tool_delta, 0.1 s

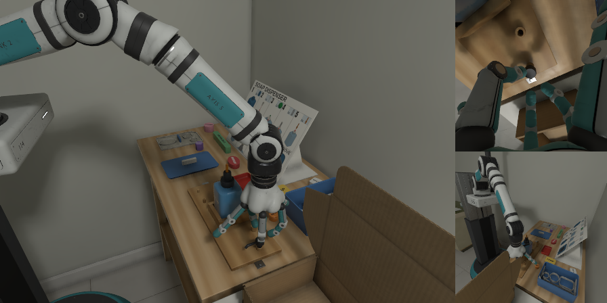R 75 550 565, 0 100 0, 51 0 -86, 34, tips 0 -25 147, 112 -36 130, 15 20 147, -15 20 147, -111 -36 131. Camera 633, -1 49 87, 100 2 0

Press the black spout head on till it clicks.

R500500509500500499501t500500500i502499499m500500500r500500500l497499497
